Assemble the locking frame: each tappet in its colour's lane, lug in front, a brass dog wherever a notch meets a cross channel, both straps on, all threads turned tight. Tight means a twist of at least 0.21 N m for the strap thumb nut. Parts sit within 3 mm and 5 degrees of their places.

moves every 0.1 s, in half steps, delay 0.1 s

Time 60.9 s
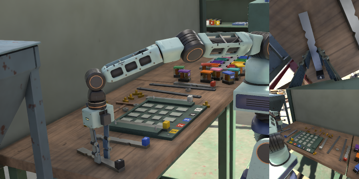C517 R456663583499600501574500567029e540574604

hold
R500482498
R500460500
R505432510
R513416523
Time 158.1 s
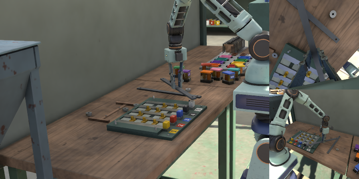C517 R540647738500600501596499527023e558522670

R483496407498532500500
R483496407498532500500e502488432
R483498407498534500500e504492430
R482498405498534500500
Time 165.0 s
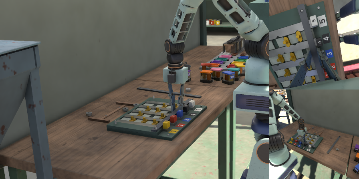C517 R534656681501600504587501450023e561519628

hold
hold
hold
R500498500
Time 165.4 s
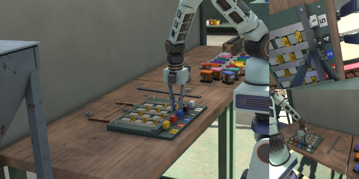C517 R534657681500600502587501450023e560519630

R500504500500500500510
hold
R500502500500500500500
hold
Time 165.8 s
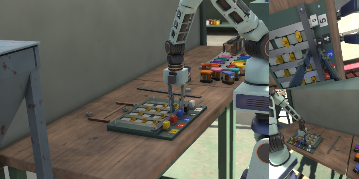C517 R534657681500600502587501450034e560519630

hold
hold
R502482500
R502460504
R499442522500494500500
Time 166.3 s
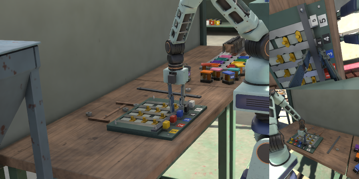C517 R534656681500600502587501450034e561518630

R497436546500486500503
R497454580500472500500
R498478606500458498500
R497494618500450498500e465516580
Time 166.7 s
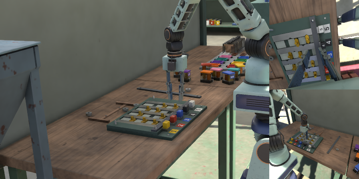C517 R534644691499600502592502461037e566513634

R495500618500448500500e467522584
R497500616500450500500e473524588
R497500616500450500500e479526587
R495500618500450500500e483528587
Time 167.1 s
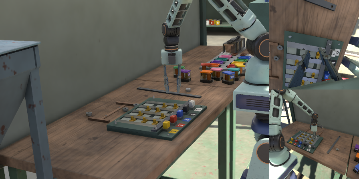C517 R533643720500600501600500503037e558519658

R497500618502448502500e487532587
R497500616502450502500
R497500616502450500500
R497500618500448500500
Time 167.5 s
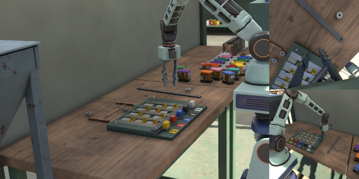C517 R533643743500600500593500536037e556525673

R497502616500450502500
R496514610502452502500
R496530596502456500500
R496548566502468500500
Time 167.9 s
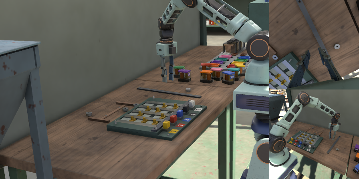C517 R532644768500600500573500569037e557536693

R498558536502480502500
R499550514
R498534504502498502500
R498516498
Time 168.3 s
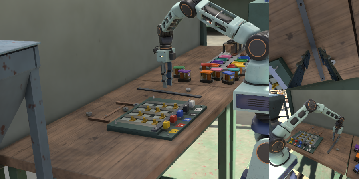C517 R532655778501600500560500580037e558547704

R500504498502500500500
hold
R500500500
R500504500
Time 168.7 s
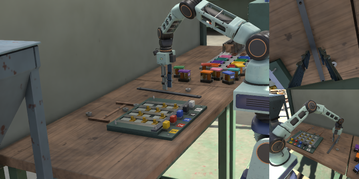C517 R532657778500600501559499580037e557548703

R500516500e492512500
R500528500500500500495
R498528500
R500522500
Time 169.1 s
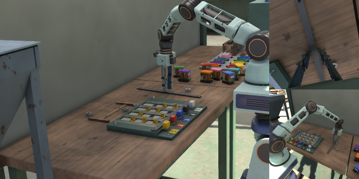C517 R532661778500600501559499580036e556550704

R500512498
hold
hold
R500500500500500500469
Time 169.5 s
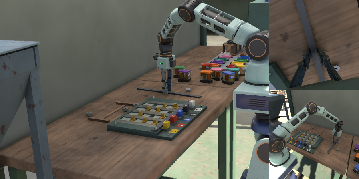C517 R532664778500600501559499580032e556552704

hold
hold
hold
hold
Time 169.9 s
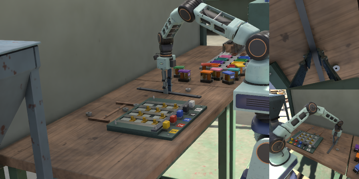C517 R532664778500600501559499580024e556552704

hold
R500480500
R498458498500498500500
R489434483500492500500
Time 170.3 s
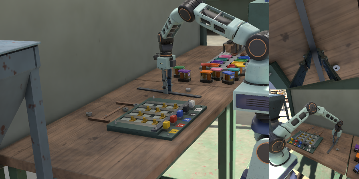C517 R532663778501600500559499580023e556551704

R480426461500482500500
R466444438500466500500
R459474420500452500500
R455492414500446500500e489466449
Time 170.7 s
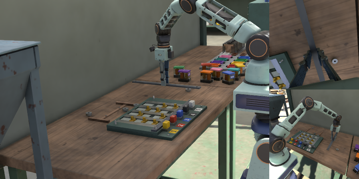C517 R527650770500600501547499589023e557540697

R455494414498448500500
R457496414498448498500
R455496412500446500500
R455496412500446500500
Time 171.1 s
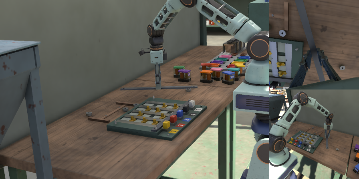C517 R517650751500600501506499600023e555533686

R455494412498446500500
R455496414498446500500
R455496412500446500500
R457496412500446500500e494488460
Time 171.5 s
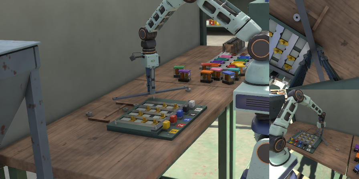C517 R507649732500600501464500593023e555529678

R455496412498446502500
R455496412498446500500
R457498414500448500500
R459500422500458502500
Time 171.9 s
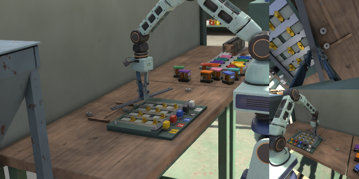C517 R497650713500600500428500570023e553527670

R466502436498472502500
R475506455498486500500
R486510473500494500500
R493506488
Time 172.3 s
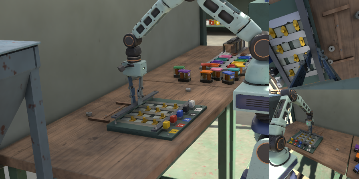C517 R489651698500600500414500551023e551527665

hold
hold
hold
R502504500
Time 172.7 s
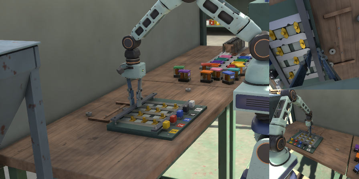C517 R488652697500600501413500550023e550528665

R502514500
R502518500
R500514500
R500510500
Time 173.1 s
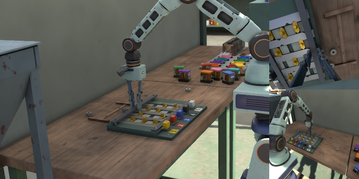C517 R489655697500600501413500550023e549529665

R500506500
R500502500
hold
hold
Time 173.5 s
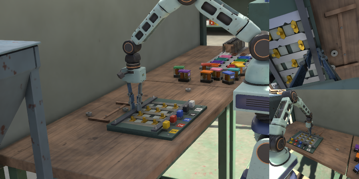C517 R489657697500600500413500550023e549531666

R500500500500498500510
hold
hold
hold
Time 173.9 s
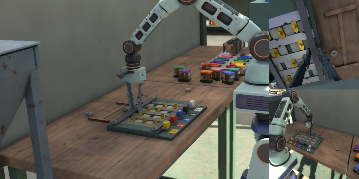C517 R488657697500600500413499549034e549531666

hold
hold
R500488500
R496474506500498500510e506492492
R481470525500486500500e500502506
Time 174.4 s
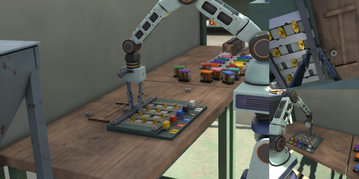C517 R488656697500600500413500549034e549530666

R467476546500472500500
R459490558500462498500
R457500561500456500500
R461512552500460500500
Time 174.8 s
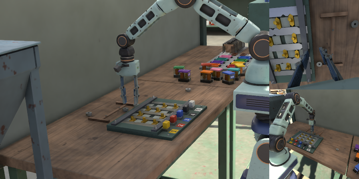C517 R481651707500600500404500528044e547534671

R470520540500468502500
R483522521502480502500
R492518508502492502500
R496510502
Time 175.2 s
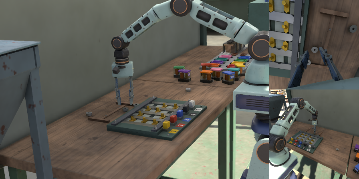C517 R476655714500600501400500507044e544543678

R500506502500500500500
hold
hold
R500502498500508500500
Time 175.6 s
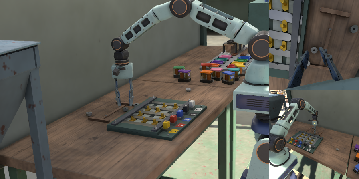C517 R476657715500600501400500507044e544544679

R500508498500514500500
R500520500
R500528500500502500493
R500526500
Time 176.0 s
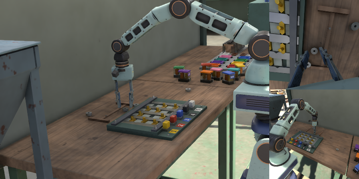C517 R476660715500600501401500513044e543545678

R500520500
R500510500
hold
R500500500500500500464
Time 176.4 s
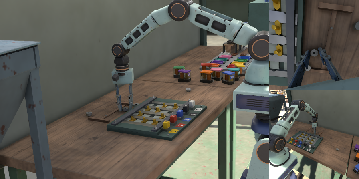C517 R475663715500600501401500513037e542548679

hold
hold
hold
hold
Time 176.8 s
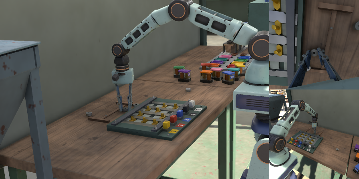C517 R475663715500600501401500513028e542548679

hold
R500484500
R502464498
R507442484500496500500
R514434463500488500500
